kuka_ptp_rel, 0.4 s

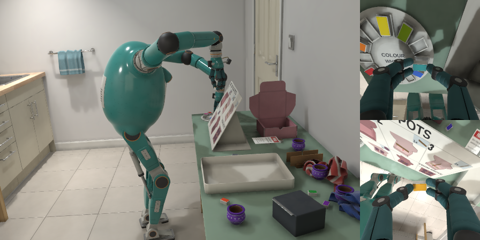R joints 106 110 -88 122 107 -87 112, 338 -402 301, 0 0 -100, 21 -98 0, 25, tips 0 -22 145, 12 20 146, -12 20 146. L joints 94 12 -93 59 -82 74 -40, 457 -60 44, -13 4 -99, -26 -97 -1, 26, tips 0 21 145, 12 -21 146, -12 -21 147. Torso joints 471. Base. Camera -234 -1960 660, 22 93 -30, 97 -25 -7

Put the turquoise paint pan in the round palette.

R: GRIP(10.1)
L: PTP_REL {A1 -0.21, A2 -1.26, A3 0.15, A4 -2.24, A5 0.51, A6 0.78, A7 -1.35}
L: GRIP(10.4)
